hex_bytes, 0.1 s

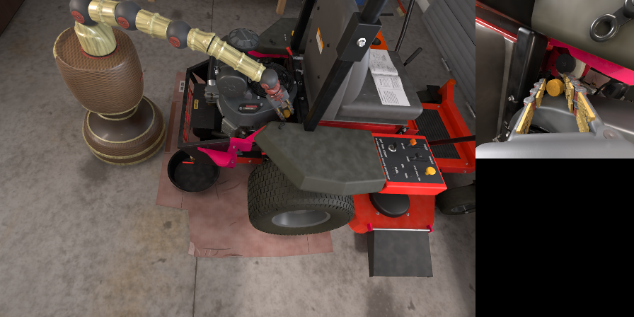R 367 1067 912, 52 85 5, -77 50 -40, 41. Camera 1727, 9 86 51, 99 -11 0

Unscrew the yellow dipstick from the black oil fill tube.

80480B7FF80C7EA7D0C91
